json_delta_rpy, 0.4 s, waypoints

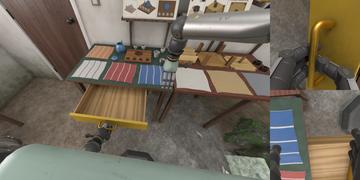R 601 -128 931, 0 0 -100, -100 -1 0, 126, tips 0 -75 145, 23 74 147, 0 74 147, -23 74 147. L 328 227 685, 71 1 -70, 70 1 71, 0, tips 0 0 140, 23 2 143, 0 -9 148, -23 2 143. Base. Camera 130 11 1379, 62 8 -78, 13 -99 0

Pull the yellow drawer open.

{"right": {"position": {"x": -0.5, "y": -0.1, "z": 0.4}}, "left": {"position": {"x": 0.0, "y": -0.4, "z": 0.1}, "rotation": {"roll": -0.1, "pitch": 0.2, "yaw": -0.1}, "thumb": {"thumb_x": 0.0, "thumb_y": -7.3, "thumb_z": -8.3}, "index": {"index_x": 0.0, "index_y": 5.3, "index_z": -2.8}, "middle": {"middle_x": 0.0, "middle_y": 7.3, "middle_z": -3.2}, "ring": {"ring_x": 0.0, "ring_y": 5.4, "ring_z": -1.9}}, "base": {"forward": 0.2, "left": -0.2, "turn_left": 0.0}}
